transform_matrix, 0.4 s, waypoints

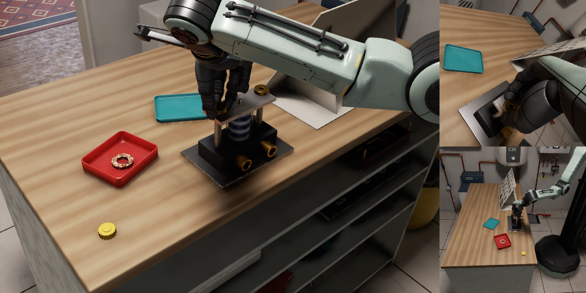R 633 84 146, 1 0 -100, 16 -99 1, 21, tips 20 35 149, 31 74 150, 8 76 150, -13 52 67. Camera 208 685 628, 45 -64 -62, -81 -58 2
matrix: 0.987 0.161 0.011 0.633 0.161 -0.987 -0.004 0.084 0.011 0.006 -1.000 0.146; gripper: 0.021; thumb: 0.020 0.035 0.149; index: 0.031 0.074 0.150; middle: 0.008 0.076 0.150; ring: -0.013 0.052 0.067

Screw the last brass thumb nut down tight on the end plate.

matrix: 0.993 0.117 0.000 0.630 0.117 -0.993 -0.003 0.082 -0.001 0.003 -1.000 0.147; gripper: 0.026; thumb: 0.020 0.033 0.149; index: 0.031 0.078 0.149; middle: 0.008 0.080 0.150; ring: -0.013 0.050 0.067
